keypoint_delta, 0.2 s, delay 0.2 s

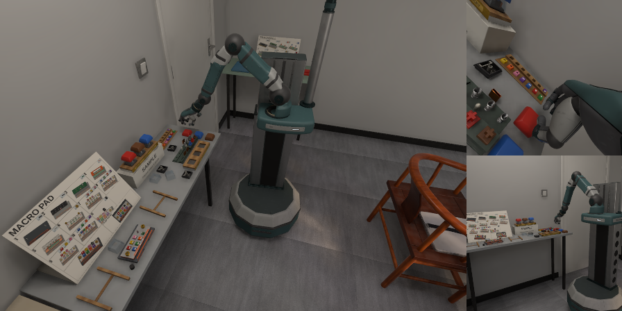R -287 868 1295, -5 100 4, -98 -5 21, 7, tips 18 31 106, 18 63 108, 7 43 74. Base. Camera 1691, 0 65 76, 100 -1 0

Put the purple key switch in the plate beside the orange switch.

R411515532501501499493499502t500500500i500500500m500500500 B500500500
